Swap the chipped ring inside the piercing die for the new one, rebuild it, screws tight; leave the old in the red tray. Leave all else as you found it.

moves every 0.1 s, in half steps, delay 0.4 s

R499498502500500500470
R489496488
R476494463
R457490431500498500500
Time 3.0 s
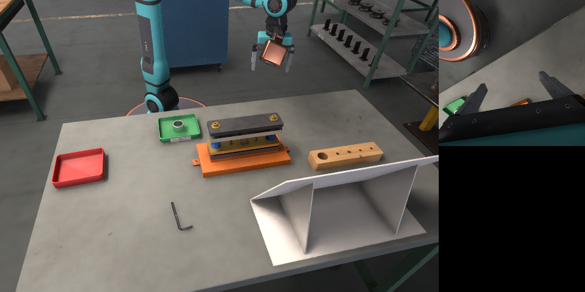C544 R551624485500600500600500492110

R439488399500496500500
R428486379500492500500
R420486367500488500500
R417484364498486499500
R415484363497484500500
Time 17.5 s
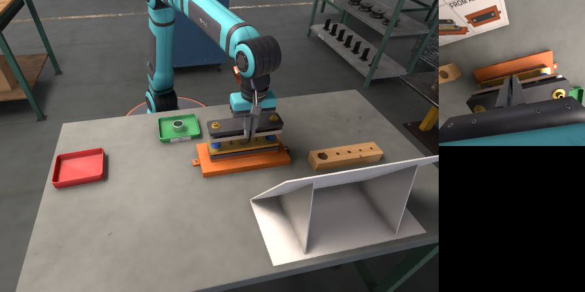C544 R526630402500600500402500482005

R456418517500560500500
R428430528500590500500
R406444535500610500500
R394462540500620500500
R398478538500618500500
R420502528500594500500
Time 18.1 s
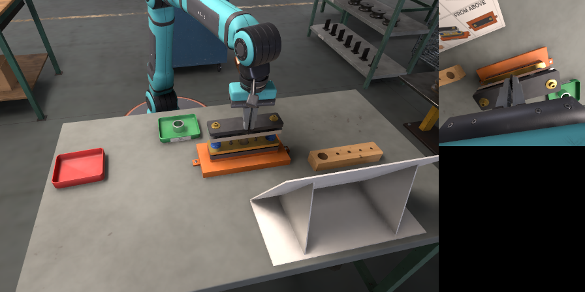C544 R524621402500600500400500493005

R449522519500564500500
R472526510500536500500
hold
hold
hold
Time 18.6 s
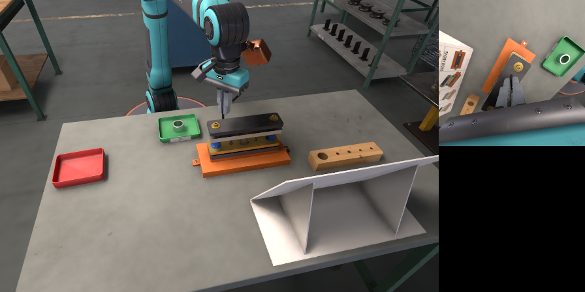C544 R507614408500600500421500561005

hold
R499498502
hold
hold
R499504502
R497510500
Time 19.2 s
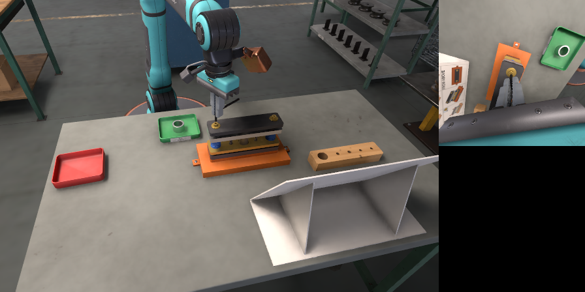C544 R504618409500600500432500573005

R497514500
R497514500
hold
R499504502
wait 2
R499498502500500500540
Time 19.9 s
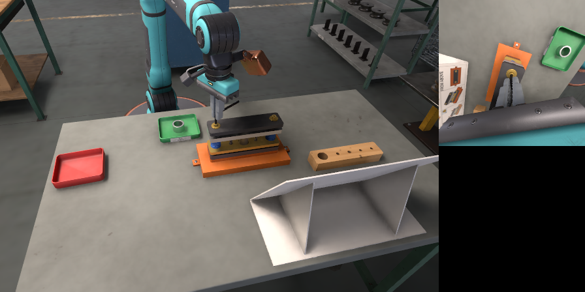C544 R504620409500600500432500573005

R499498502500500500540
R499498502500500500540
R497496503500500500535
hold
hold
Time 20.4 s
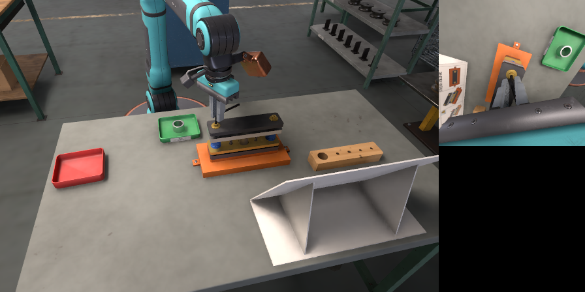C544 R504621409500600500432500573024

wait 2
R511498542500502500500
R521498577498504499500
R518498595498506499500
R499496587498510499500
R467498569500514500500
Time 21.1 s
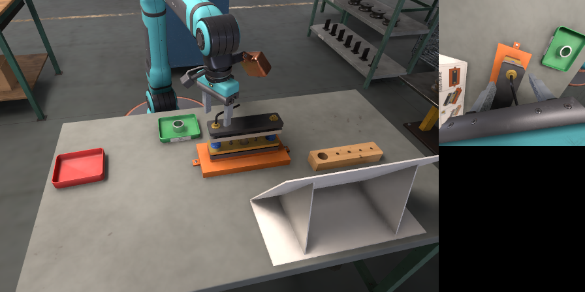C544 R504621409500600500432500573070

R437498554500520500500
R405498521502526501500
R392496481500532500500
R429496420500538500500
R488498386500542500500
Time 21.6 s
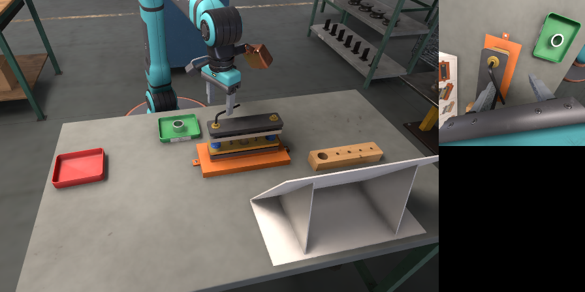C544 R505621423500600499435501576071

R567498407500544500500
R621498462502546501500
R614496549499546502500
R566494610499548502500
R482494609498546499500
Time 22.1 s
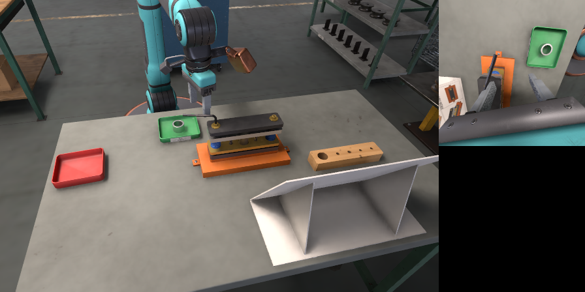C544 R491621418501600500452501588070

R417494565498546499500
R412496476500546497500
R451498410501548498500
R535498395500548500500
R603500430500548500500
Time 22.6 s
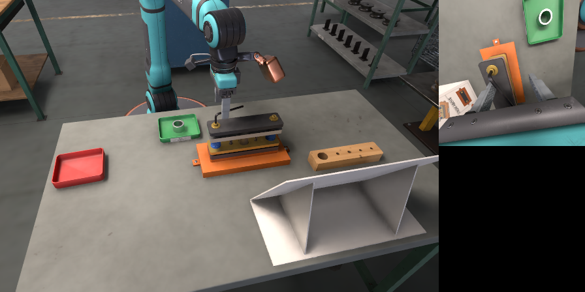C544 R506621422499600500481500598070

R619498513499546502500
R591496584499546502500
R509494606498546499500
R435494581498546499500
R408494499498546499500
